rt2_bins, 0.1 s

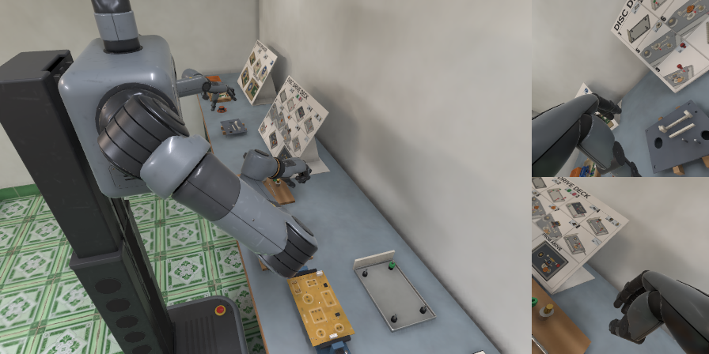R 462 112 101, 33 15 -93, 90 24 36, 19, tips 17 29 124, 25 65 124, 6 65 124, -13 40 66. L 313 752 134, 15 36 -92, -92 -30 -27, 96, tips 17 13 122, 29 -106 123, 6 -107 125, -18 -107 121. Base. Camera 151 -638 714, 21 78 -60, 97 -26 0

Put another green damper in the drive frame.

0 120 145 128 123 134 133 204 128 128 128 128 128 128 128 128 128 128 128 128 128 128 128 128 128 128 0 128 128 128 128 128 128 128 128 128 128 128 128 128 128 128
